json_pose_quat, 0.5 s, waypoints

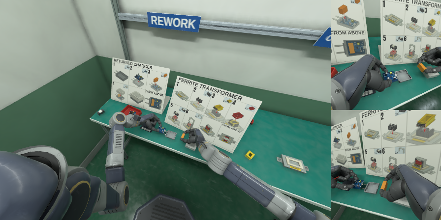R 457 1 55, 17 75 -64, 98 -22 0, 15, tips 16 27 124, 16 67 125, 7 45 63, -10 43 56, -22 42 51. L 485 152 45, -7 -68 -73, -99 16 -6, 11, tips 15 -28 124, 15 -64 125, 7 -44 68, -10 -41 60, -22 -40 55. Base. Head 14 48. Camera 109 18 642, 65 16 -75, 24 -97 0
{"right": {"position": [0.457, 0.001, 0.055], "rotation": [0.264, -0.707, -0.568, -0.330], "gripper": 0.015, "thumb": [0.016, 0.027, 0.124], "index": [0.016, 0.067, 0.125], "middle": [0.007, 0.045, 0.063], "ring": [-0.010, 0.043, 0.056], "little": [-0.022, 0.042, 0.051]}, "left": {"position": [0.485, 0.152, 0.045], "rotation": [0.262, 0.596, -0.714, 0.257], "gripper": 0.011, "thumb": [0.015, -0.028, 0.124], "index": [0.015, -0.064, 0.125], "middle": [0.007, -0.044, 0.068], "ring": [-0.010, -0.041, 0.060], "little": [-0.022, -0.040, 0.055]}, "base": [0.000, 0.000, 0.000], "head": [0.243, 0.839]}

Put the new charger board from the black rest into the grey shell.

{"right": {"rotation": [0.269, -0.703, -0.571, -0.329], "gripper": 0.000, "thumb": [0.016, 0.037, 0.121], "index": [0.016, 0.058, 0.123]}, "left": {"position": [0.479, 0.126, 0.042], "rotation": [0.263, 0.593, -0.712, 0.270], "gripper": 0.000, "thumb": [0.015, -0.033, 0.123], "index": [0.015, -0.059, 0.124], "middle": [0.006, -0.044, 0.068], "little": [-0.021, -0.039, 0.054]}, "head": [0.241, 0.840]}
